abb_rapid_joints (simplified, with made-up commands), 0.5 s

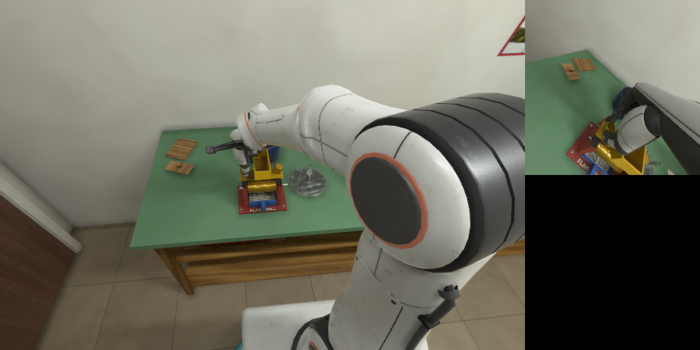R joints -17 4 122 -19 21 13, 588 163 173, -1 0 -100, 99 16 -1, 8, tips 21 46 176, 22 87 178, 9 64 89, -15 60 80, -31 59 72. Torso joints 502. Base. Head -5 48. Camera 20 150 767, 67 -6 -74, -9 -100 0
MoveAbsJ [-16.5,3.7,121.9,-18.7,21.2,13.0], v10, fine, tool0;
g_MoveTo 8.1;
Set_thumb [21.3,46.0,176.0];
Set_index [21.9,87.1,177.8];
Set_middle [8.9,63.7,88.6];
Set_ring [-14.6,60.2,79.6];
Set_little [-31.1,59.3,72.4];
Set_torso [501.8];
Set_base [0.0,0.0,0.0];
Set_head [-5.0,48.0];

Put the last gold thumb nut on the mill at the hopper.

MoveAbsJ [-20.0,4.1,121.5,-40.1,26.8,41.5], v200, fine, tool0;
g_MoveTo 6.0;
Set_thumb [21.3,44.9,176.0];
Set_index [21.9,88.2,177.9];
Set_middle [8.7,63.7,88.5];
Set_ring [-14.6,59.3,79.6];
Set_little [-30.3,59.0,73.1];
Set_base [-0.1,0.1,0.0];
